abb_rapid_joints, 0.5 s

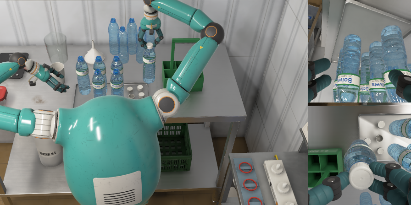R joints 152 78 -112 102 -48 96 143, 378 -242 334, 0 1 -100, 12 99 1, 20, tips 0 -19 144, 12 20 146, -12 17 145. L joints 56 92 -32 126 -53 58 54, 364 169 184, 10 -69 -72, 99 15 -1, 73, tips 0 45 145, 12 -44 146, -12 -44 146. Torso joints 477. Base. Camera -1000 69 1384, 68 -17 -71, -21 -98 3
T_ROB_R: MoveAbsJ [151.8,77.8,-112.4,101.5,-47.9,96.4,143.4], vmax, fine, tool0;
T_ROB_R: g_MoveTo 20.2;
T_ROB_R: Set_thumb [0.0,-19.0,143.9];
T_ROB_R: Set_index [11.5,19.8,146.0];
T_ROB_R: Set_middle [-11.5,16.9,144.8];
T_ROB_L: MoveAbsJ [56.0,92.1,-32.4,126.4,-53.5,58.0,54.2], vmax, fine, tool0;
T_ROB_L: g_MoveTo 72.6;
T_ROB_L: Set_thumb [0.0,45.5,145.3];
T_ROB_L: Set_index [11.5,-44.4,146.4];
T_ROB_L: Set_middle [-11.5,-44.0,146.5];
Set_torso [476.7];
Set_base [0.0,0.0,0.0];

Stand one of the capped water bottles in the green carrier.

T_ROB_R: MoveAbsJ [151.1,84.2,-116.5,89.0,-55.2,104.2,129.6], vmax, fine, tool0;
T_ROB_R: g_MoveTo 5.6;
T_ROB_R: Set_thumb [0.0,15.6,123.2];
T_ROB_R: Set_index [11.5,-12.2,130.1];
T_ROB_R: Set_middle [-11.5,-11.5,130.2];
T_ROB_L: MoveAbsJ [56.0,92.0,-32.4,126.3,-53.4,58.0,54.1], vmax, fine, tool0;
T_ROB_L: g_MoveTo 72.8;
T_ROB_L: Set_thumb [0.0,45.2,144.9];
T_ROB_L: Set_index [11.5,-44.5,146.7];
T_ROB_L: Set_middle [-11.5,-44.5,147.1];
Set_base [0.1,-0.1,0.0];
